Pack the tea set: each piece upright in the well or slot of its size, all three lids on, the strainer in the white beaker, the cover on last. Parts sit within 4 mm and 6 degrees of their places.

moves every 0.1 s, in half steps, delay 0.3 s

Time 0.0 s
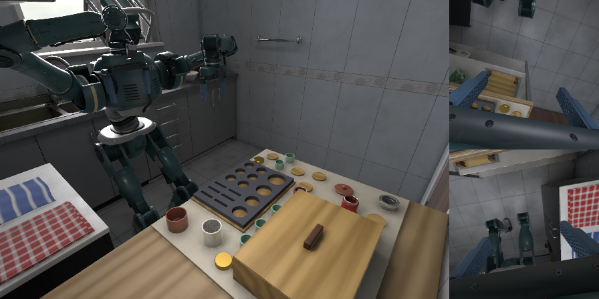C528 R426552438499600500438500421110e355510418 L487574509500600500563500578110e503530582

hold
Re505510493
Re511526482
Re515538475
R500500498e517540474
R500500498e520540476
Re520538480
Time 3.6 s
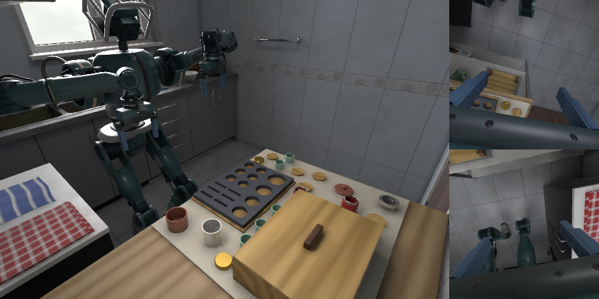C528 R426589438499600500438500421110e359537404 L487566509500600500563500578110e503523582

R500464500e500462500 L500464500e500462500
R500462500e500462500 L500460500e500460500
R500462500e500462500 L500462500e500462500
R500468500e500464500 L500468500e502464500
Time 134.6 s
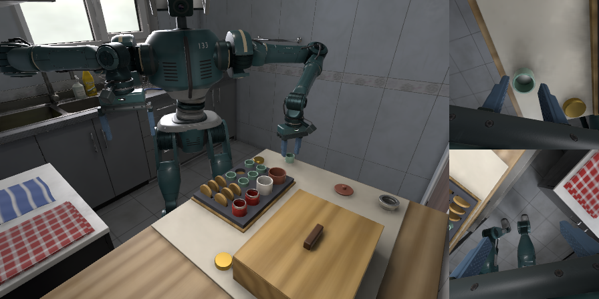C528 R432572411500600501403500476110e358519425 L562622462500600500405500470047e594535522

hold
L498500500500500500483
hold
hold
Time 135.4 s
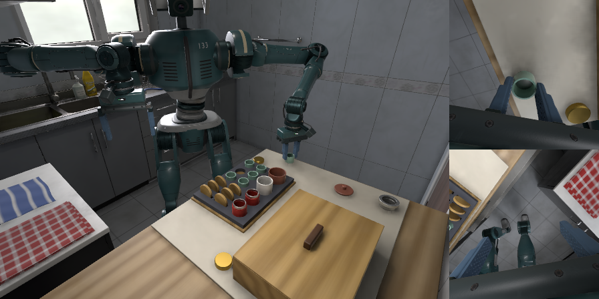C528 R432572411500600501403500476110e358519425 L562624462500600500405500470036e594536522

L471452469500516500500
L453456450500526500500
L442466442500530500500e500512418
L436476443500532500500
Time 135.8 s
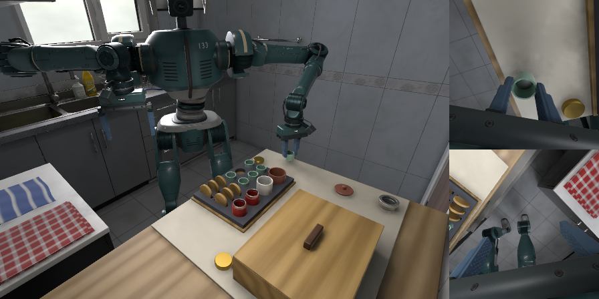C528 R432572411500600501403500476110e358519425 L561620461500600500404500472036e594535522

L431484449500532500500
L426490456500532500500
L425494462498534500500
L422496469498534502500
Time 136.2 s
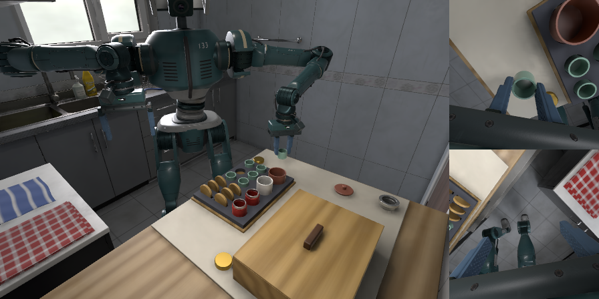C528 R432572411500600501403500476110e358519425 L547611448501600500400501496036e594538502

L418500476500532502500
L417506482500532500500
L418512488500532500500e458514423
L424516495500530500500
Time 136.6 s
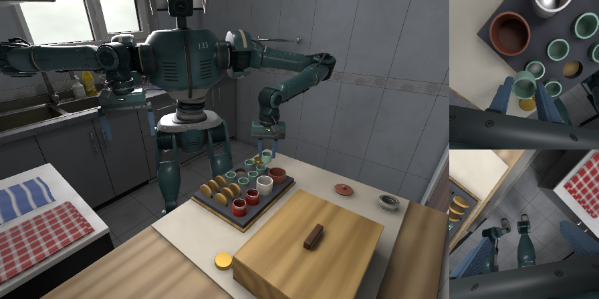C528 R432572411500600501403500476110e358519425 L531610440500600499402500521036e589542484

L447522498500520500500
L469526500500512502500
L486518501
hold
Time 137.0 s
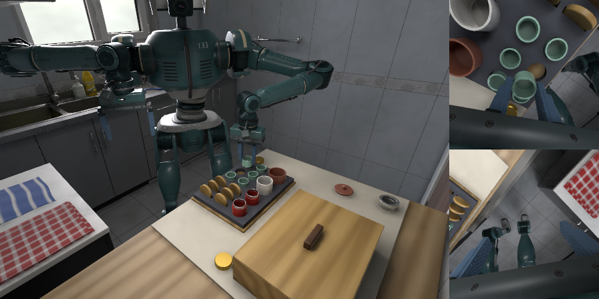C528 R432572411500600501403500476110e358519425 L513613437500600500410500543036e580546469

hold
hold
L502502500500500498500
L502504500
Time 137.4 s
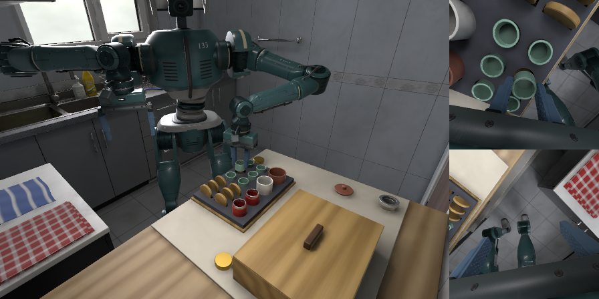C528 R432572411500600501403500476110e358519425 L511616438499600500411500546036e579548468

L502506500
L500508500
L500510500
L500510500
L500510500
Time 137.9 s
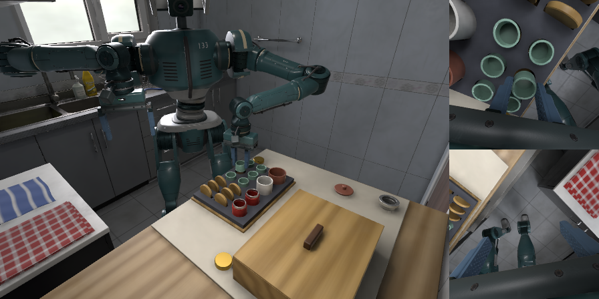C528 R432572411500600501403500476110e358519425 L511617437500600499411500546036e579548468

L500510500
L500510500
L500508500
L500508500
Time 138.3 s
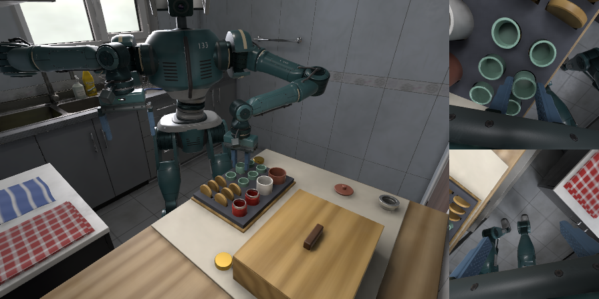C528 R432572411500600501403500476110e358519425 L511619438500600500411500546036e579549468

L500510500
L500510500
hold
L500500500
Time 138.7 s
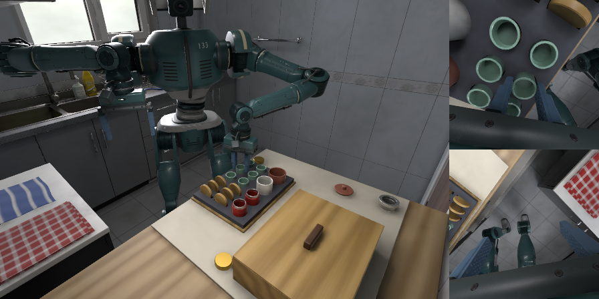C528 R432572411500600501403500476110e358519425 L511621437500600499411500546036e578550468

hold
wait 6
L500500500500500498510
L502500500500500498506
L500496500500500500500
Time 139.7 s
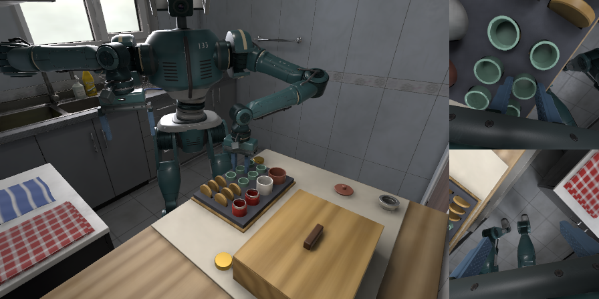C528 R432572411500600501403500476110e358519425 L511622438500600499411500546036e578551468

L500476500
L506452499500498500500
L533444491500486500500
L564448481500472500497
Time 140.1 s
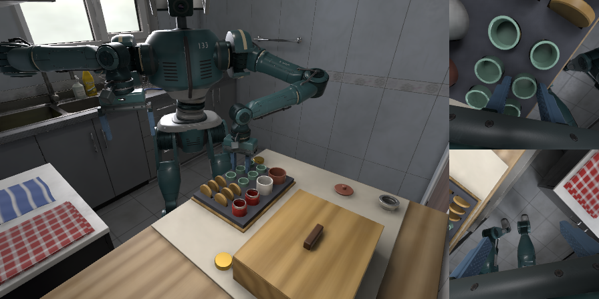C528 R432572411500600501403500476110e358519425 L511620437501600499411501546042e578550468

L583466475500462502500
L592482471500458500500
L598492470500456500500
L596496471500458500495
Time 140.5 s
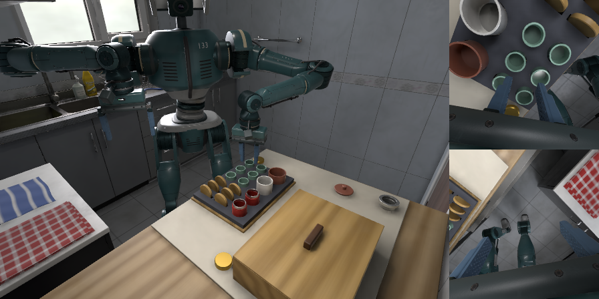C528 R432572411500600501403500476110e358519425 L523610434500600499404501529039e585543476

L597500473500458500500
L596504471500456500497
L596506471500456500500e509490523
L596508471500458500500e505492513
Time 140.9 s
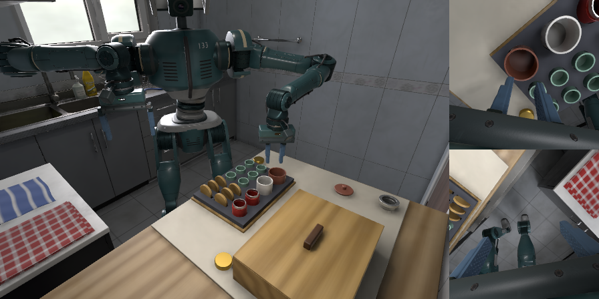C528 R432572411500600501403500476110e358519425 L545609428500600500400500496034e590541487

L598510470500458498500e504494511
L596512471500458500500
L596514471500458500500
L594516471500458500500
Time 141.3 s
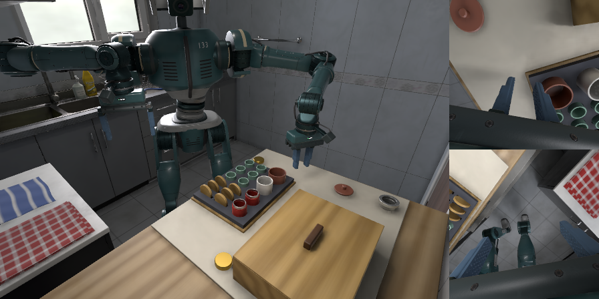C528 R432572411500600501403500476110e358519425 L566610421500600500407500464031e591539491

L588522472500460498500
L582526473500462498500
L560528482500474498500
L535528489498486498500
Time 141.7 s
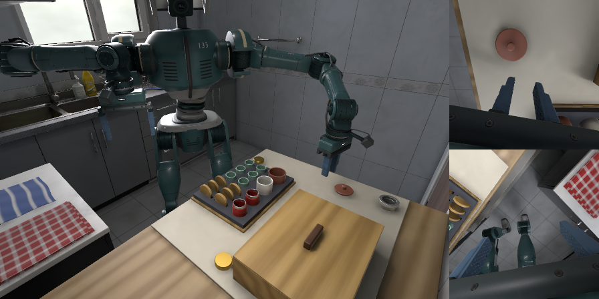C528 R432572411500600501403500476110e358519425 L585613416500600501421500439031e591540490

L513518495498494498500
L504506497500498500500
hold
L498500500
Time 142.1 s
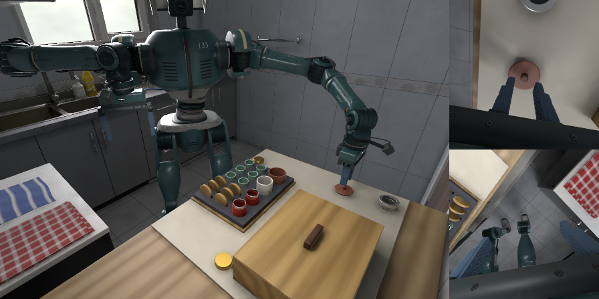C528 R432572411500600501403500476110e358519425 L596620413500600500432500426031e589543485

hold
hold
L500508500500500498500
L500518498
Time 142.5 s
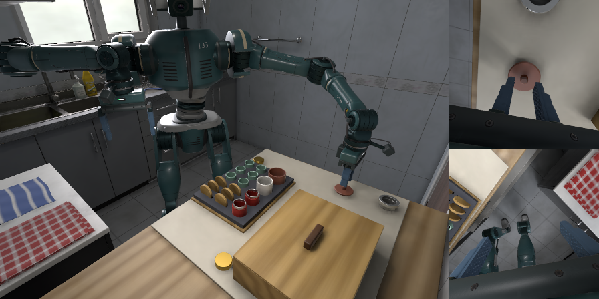C528 R432572411500600501403500476110e358519425 L596620413500600500433500426031e589544485

L498526498
L500528500
L500520500
L500510500500500500478
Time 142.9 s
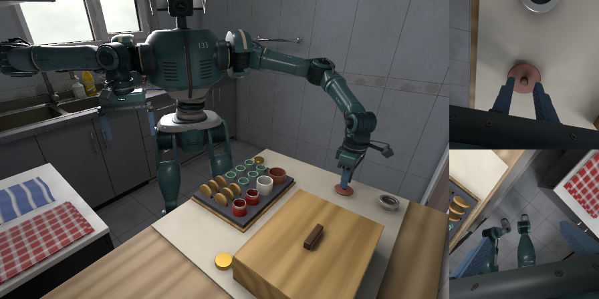C528 R432572411500600501403500476110e358519425 L596623413501600500433501426031e588545484

hold
hold
hold
hold
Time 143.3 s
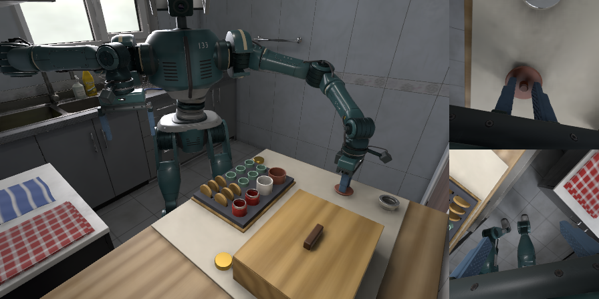C528 R432572411500600501403500476110e358519425 L596626413501600500433501426017e588546483

hold
L498496500500500500495
L493480504500504500504
L481460506500508500500
L453452509500520500500
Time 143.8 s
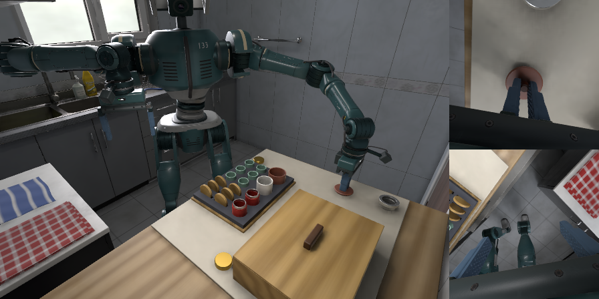C528 R432572411500600501403500476110e358519425 L596626413501600500433501426013e588546483

L427454514500530500500
L414460517500536500500
L412466520500538500500
L408470520500538502500
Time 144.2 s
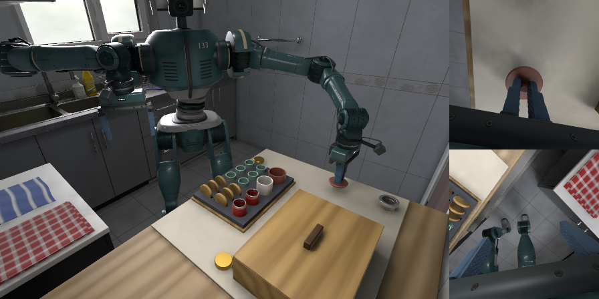C528 R432572411500600501403500476110e358519425 L586617415501600500423501437013e590542488

L408474520500538502500e498490492
L406478519502538502500e498490488
L406484519502538500500e494498481
L408490520500538500500e491500475
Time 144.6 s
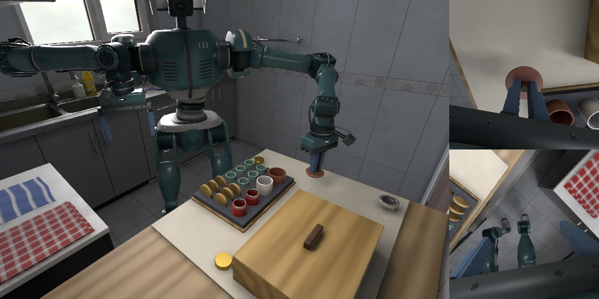C528 R432572411500600501403500476110e358519425 L566610419501600499408500461013e591540489

L416496519500536502500
L439508512500526502500
L467520507500514500500
L486516503
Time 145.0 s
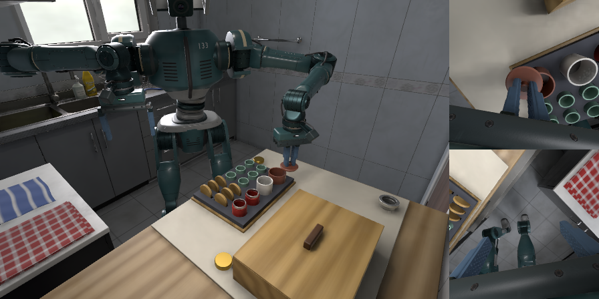C528 R432572411500600501403500476110e358519425 L546607423501600499401501489013e589540484

L496506501
hold
hold
hold
